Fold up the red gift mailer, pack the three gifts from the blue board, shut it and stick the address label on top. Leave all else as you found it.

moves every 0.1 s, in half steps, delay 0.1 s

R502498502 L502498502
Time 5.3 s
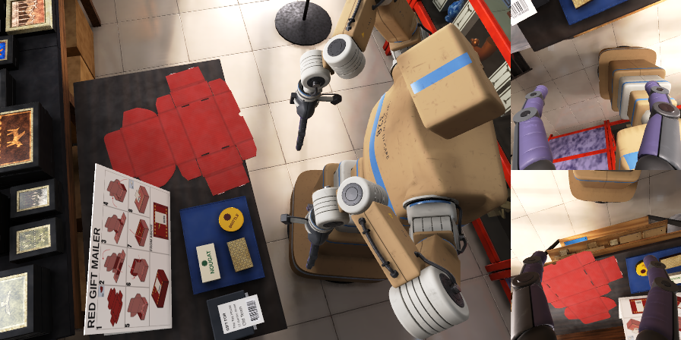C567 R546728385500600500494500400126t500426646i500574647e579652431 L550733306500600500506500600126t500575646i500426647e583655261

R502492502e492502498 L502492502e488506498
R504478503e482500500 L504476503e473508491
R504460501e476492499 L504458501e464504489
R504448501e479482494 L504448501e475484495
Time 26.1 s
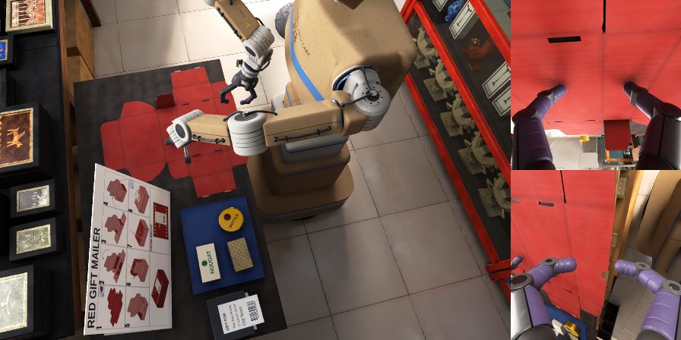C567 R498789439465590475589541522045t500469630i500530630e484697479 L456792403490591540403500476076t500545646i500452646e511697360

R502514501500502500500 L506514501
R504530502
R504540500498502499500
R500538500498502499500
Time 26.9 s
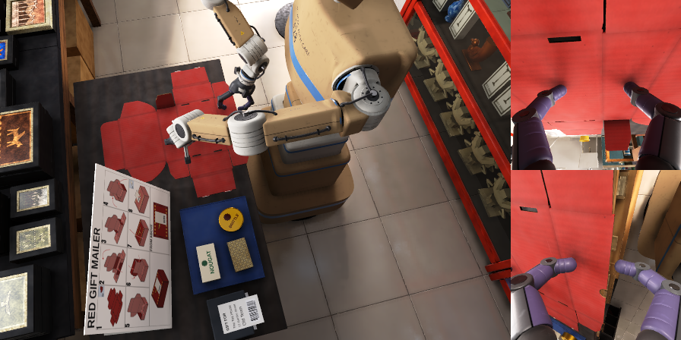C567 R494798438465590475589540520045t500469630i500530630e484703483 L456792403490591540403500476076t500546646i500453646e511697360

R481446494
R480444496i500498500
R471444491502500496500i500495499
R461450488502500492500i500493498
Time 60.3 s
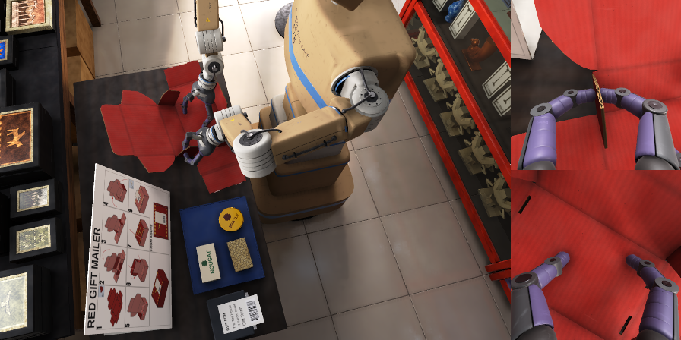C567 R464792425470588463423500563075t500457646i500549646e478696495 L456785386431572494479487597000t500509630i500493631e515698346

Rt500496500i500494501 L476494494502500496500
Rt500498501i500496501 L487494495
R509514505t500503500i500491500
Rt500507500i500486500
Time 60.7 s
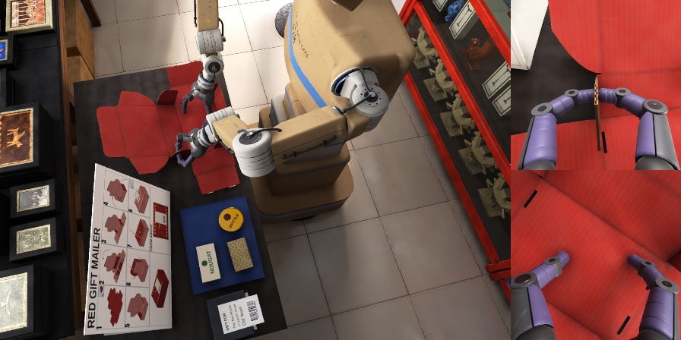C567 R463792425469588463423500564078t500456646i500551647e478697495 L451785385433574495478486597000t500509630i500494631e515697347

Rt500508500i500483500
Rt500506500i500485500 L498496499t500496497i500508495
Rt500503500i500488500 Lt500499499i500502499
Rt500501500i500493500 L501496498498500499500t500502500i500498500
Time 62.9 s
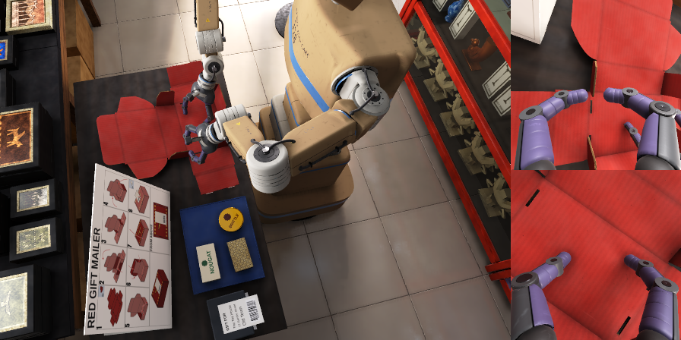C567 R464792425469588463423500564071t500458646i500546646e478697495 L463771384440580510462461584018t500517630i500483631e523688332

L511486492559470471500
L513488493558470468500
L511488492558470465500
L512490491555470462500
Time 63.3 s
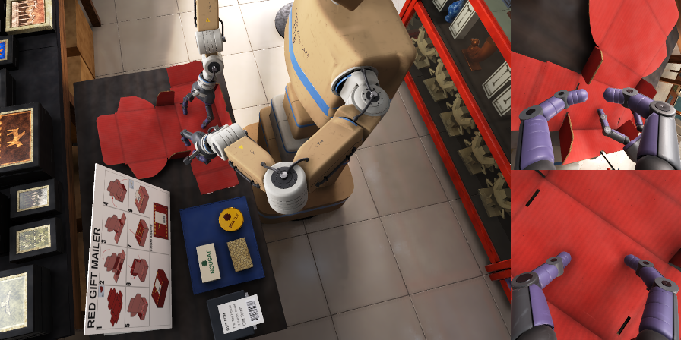C567 R464792425469588463423500564071t500458646i500546646e478697495 L465768383452582533437442552018t500517630i500483631e533692321

L511490492552470458500
L513490493551472457500
L512490495550472454500
L512490495549474451500
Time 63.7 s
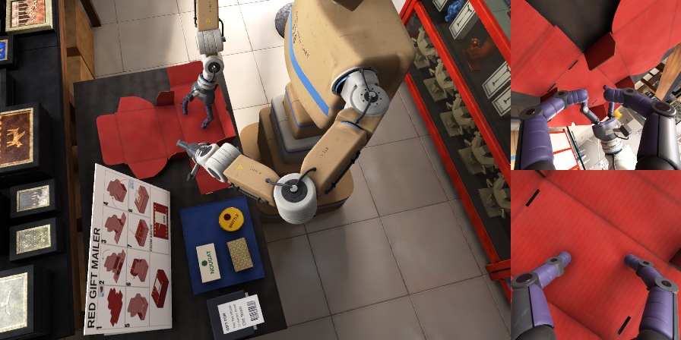C567 R464792425469588463423500564071t500458646i500546646e478697495 L468767382466577554414452515018t500517630i500483631e538696317

L512492495545476450500
L513494493545476447500
L512496495543478446500
L510500494541480445500
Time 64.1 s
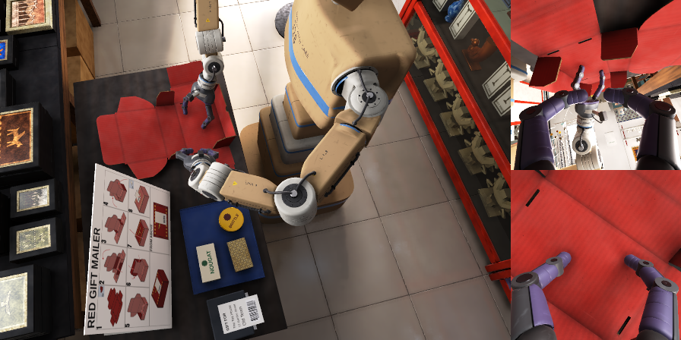C567 R464792425469588463423500564071t500458646i500546646e478697495 L470765380480565574402486486018t500517630i500483631e538701318

L509506496540482442500
L505520496536486447500
L497552496524492461500
L490568497512496477500e447546576
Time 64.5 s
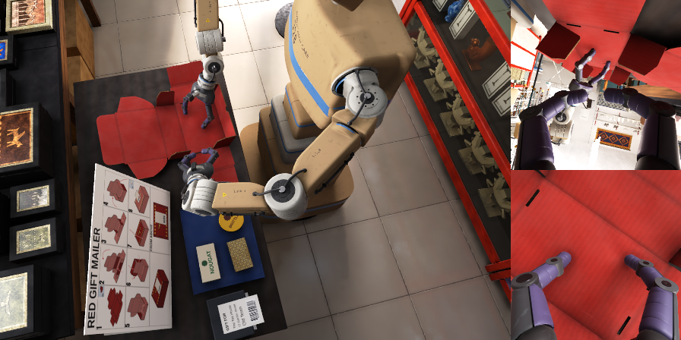C567 R464792425469588463423500564071t500459646i500546646e478697495 L472767379492547588408530476018t500517630i500483631e532707324

L494548499
L498516499501500498500
hold
hold
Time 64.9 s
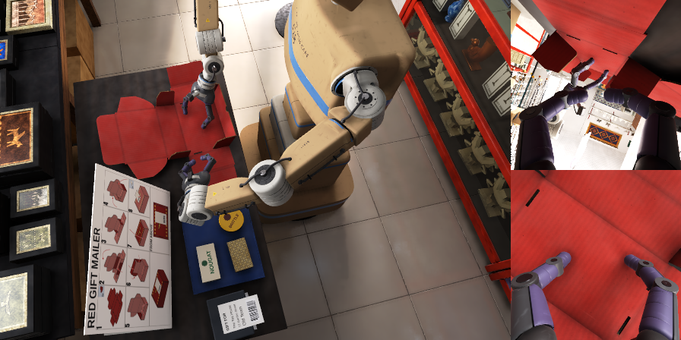C567 R464792425469588463423500564071t500458646i500546646e478697495 L470776378495542590412541476018t500517630i500483631e525713334

L503496504
hold
hold
hold
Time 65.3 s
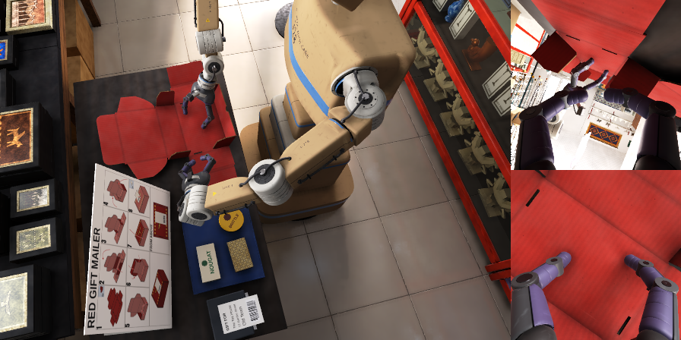C567 R464792425469588463423500564071t500459646i500546646e478697495 L470776378495542590412541476018t500517630i500483631e525713334

hold
L503496504
L504494505
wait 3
Lt500502501i500499501
Lt500515508i500485509
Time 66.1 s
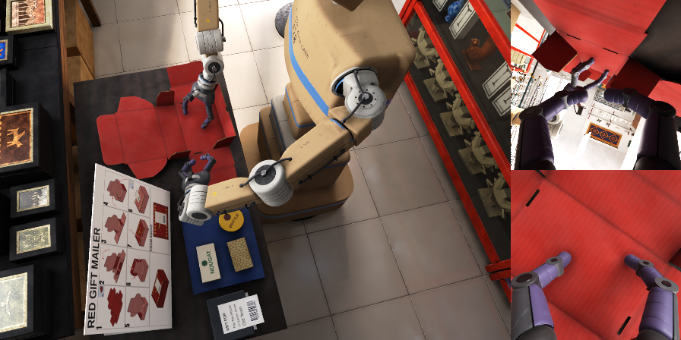C567 R464792425469588463423500564071t500459646i500546646e478697495 L470776379495542590412541476018t500517630i500483631e526713334

Lt500545512i500455514
Lt500566503i500434505
Lt500566489i500432490
Li500456485
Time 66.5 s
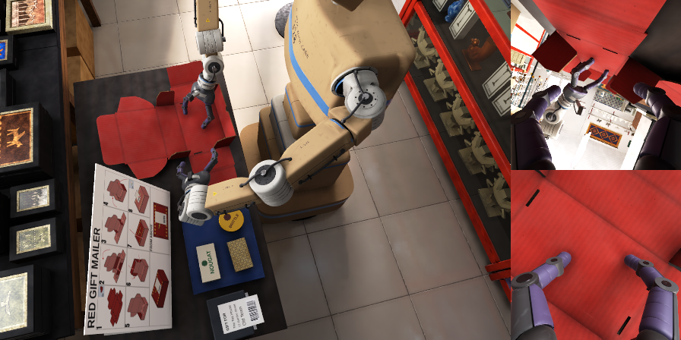C567 R464792425469588463423500564071t500459646i500546646e478697495 L470776379495542590412541476121t500571641i500433645e526713334

Li500476486
Lt500507495
hold
L501502507500498500500t500502498i500497498
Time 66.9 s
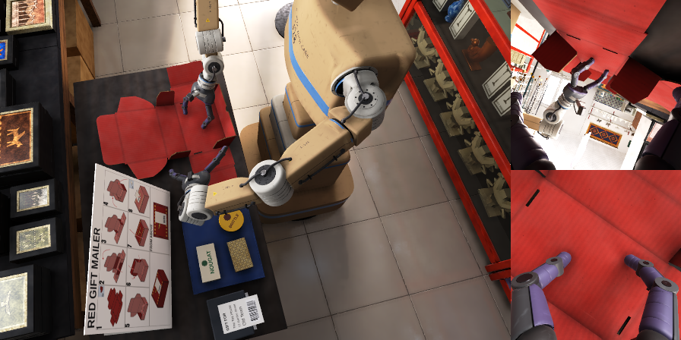C567 R464792425469588463423500564071t500459646i500546646e478697495 L470776379495542590412541476126t500601627i500401631e526713334

L495514522500496496500
L489526537501494494500
L488530543501494494500
L488526539501494494500
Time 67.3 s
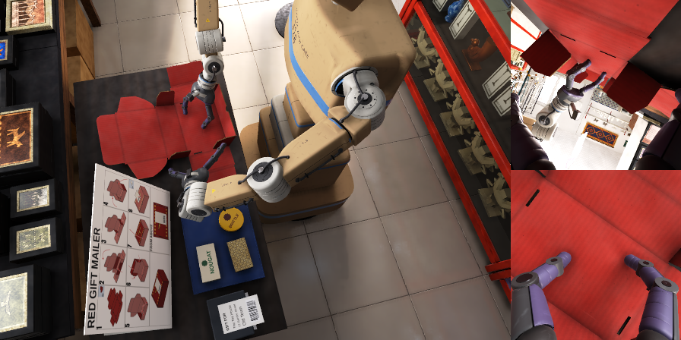C567 R464792425469588463423500564071t500458646i500546646e478697495 L468780383494542591414544474126t500601626i500398629e524716337

L491516534
L493508530
L494502528
L495500529
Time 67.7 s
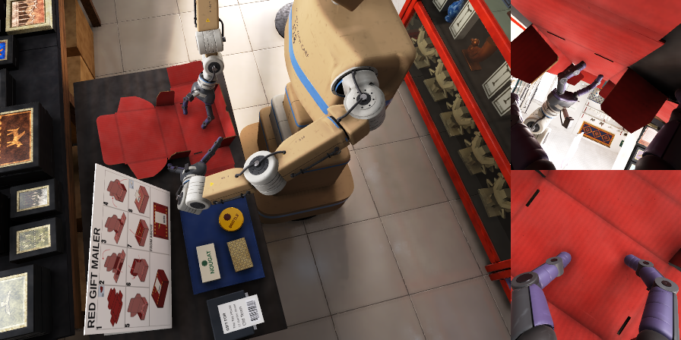C567 R464792425469588463423500564071t500459646i500546646e478697495 L466784390493542591415545473126t500601626i500398629e522720343

L497500530
L503496529
L520488522499502502500
L535480515498508508500
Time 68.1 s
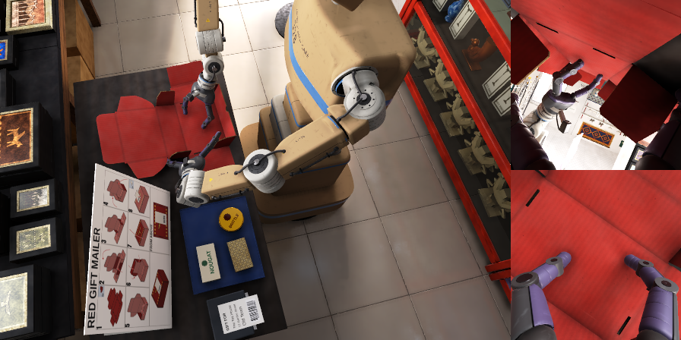C567 R464792425469588463423500564071t500459646i500546646e478697495 L465784395492543590415544472126t500602626i500398629e522720344

L544476503497514519500
L548484499494520528500
L549496497492522541500
L547508498491522550500
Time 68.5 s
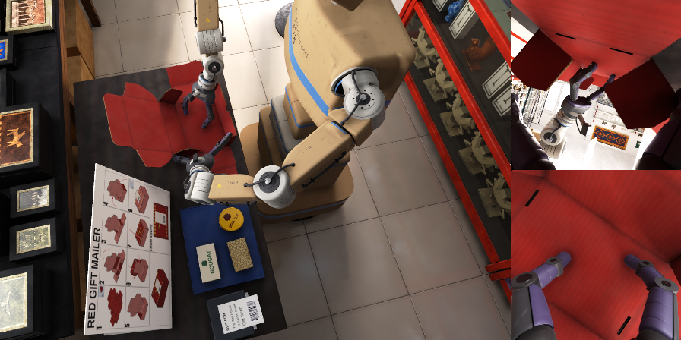C567 R464792425470588463422500563071t500458646i500546646e478697495 L473781395494545589407530479126t500602626i500398629e528718333

L540518506492514553500
L529520513493502546500
L516512520494488528500
L504502522496480512500t500499501
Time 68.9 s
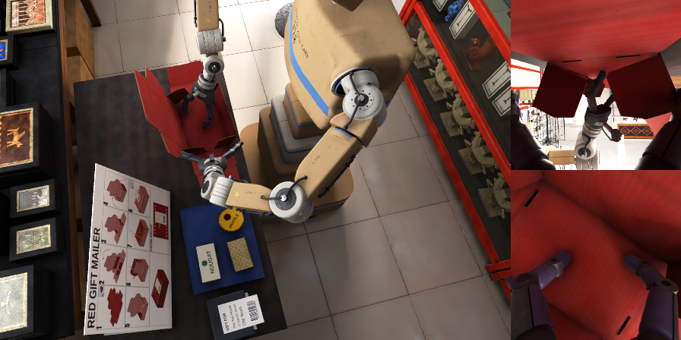C567 R464792425470588463422500563071t500458646i500546646e478696495 L479785395484547587401497483126t500602626i500398629e538720324

L496496520500480500500
L495494518501482498500
L496494512
Lt500498501
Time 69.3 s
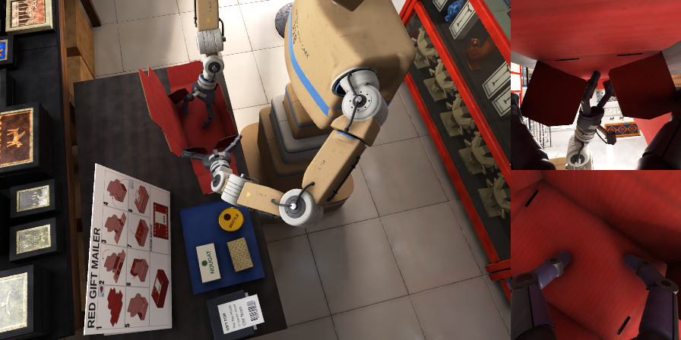C567 R464792425470588463422500563071t500458646i500546646e478697495 L478785398472547583405497469126t500602626i500398629e545724321

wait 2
L498496504t500499500i500510506
L495496504t500498501i500503502
L494496503t500494505i500507506
L492496502t500490508i500510508
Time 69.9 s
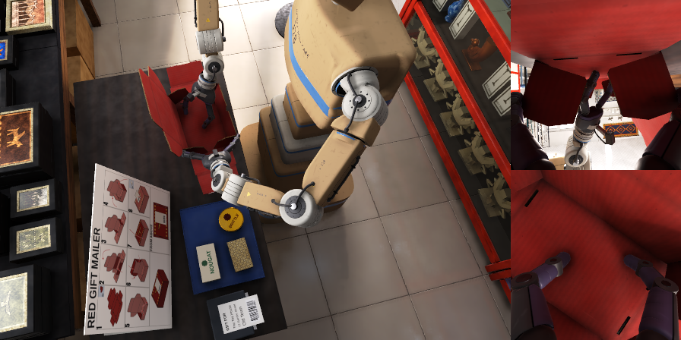C567 R464792425470588463422500563071t500458646i500546646e478697495 L478785398472547584405497469126t500601626i500403632e545724321

L492496502t500488509i500516511
L491496504i500514509
L492498507t500489507i500513507
L493498508t500480512i500518507
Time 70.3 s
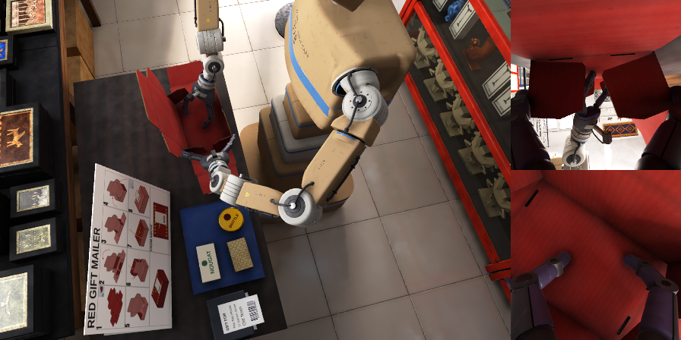C567 R464792425470588463422500563071t500458646i500546646e478697495 L476785397471547583405497469126t500595631i500410638e544724321

L496498507t500486509i500512504
Lt500491506i500506502
L497498505500500500500t500499502i500502501
Lt500501500i500501500
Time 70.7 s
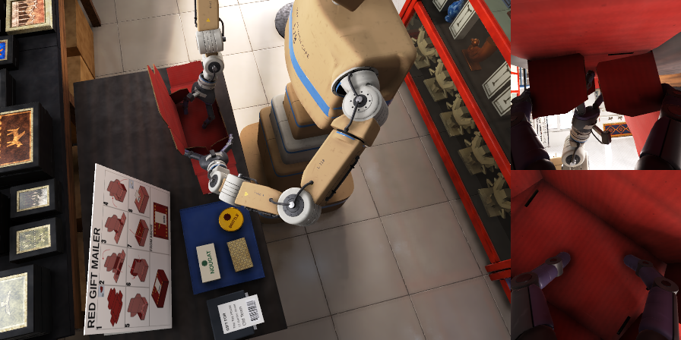C567 R464792425470588463422500563071t500458646i500546646e478697495 L475785398471547583405496469126t500585638i500415639e543724322

Lt500501500i500500501
Li500499500
Lt500499500
Lt500499500
